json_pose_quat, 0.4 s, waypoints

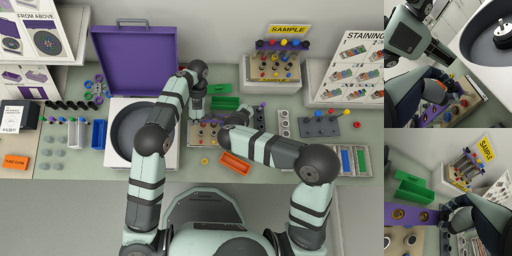R 502 -81 144, -1 1 -100, 82 -57 -1, 22, tips 13 21 104, 20 56 105, 6 56 106, -9 34 55. L 498 87 144, -1 2 -100, 100 8 -1, 22, tips 13 -20 105, 20 -55 106, 6 -56 106, -8 -34 55. Base. Camera 228 81 1036, 25 1 -97, 4 -100 0
{"right": {"position": [0.502, -0.081, 0.144], "rotation": [0.006, -0.887, -0.462, 0.002], "gripper": 0.022, "thumb": [0.013, 0.021, 0.104], "index": [0.020, 0.056, 0.105], "middle": [0.006, 0.056, 0.106], "ring": [-0.009, 0.034, 0.055]}, "left": {"position": [0.498, 0.087, 0.144], "rotation": [0.009, -0.678, -0.735, -0.003], "gripper": 0.022, "thumb": [0.013, -0.020, 0.105], "index": [0.020, -0.055, 0.106], "middle": [0.006, -0.056, 0.106], "ring": [-0.008, -0.034, 0.055]}, "base": [0.000, 0.000, 0.000]}

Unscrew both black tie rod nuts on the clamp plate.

{"right": {"position": [0.502, -0.081, 0.143], "rotation": [0.006, -0.842, -0.540, 0.004], "gripper": 0.006, "thumb": [0.014, 0.031, 0.102], "index": [0.019, 0.052, 0.104], "middle": [0.005, 0.049, 0.103], "ring": [-0.009, 0.034, 0.053]}, "left": {"position": [0.499, 0.087, 0.144], "rotation": [0.008, -0.607, -0.794, -0.004], "gripper": 0.005, "thumb": [0.014, -0.033, 0.102], "index": [0.019, -0.049, 0.104], "middle": [0.006, -0.050, 0.104], "ring": [-0.008, -0.034, 0.053]}}
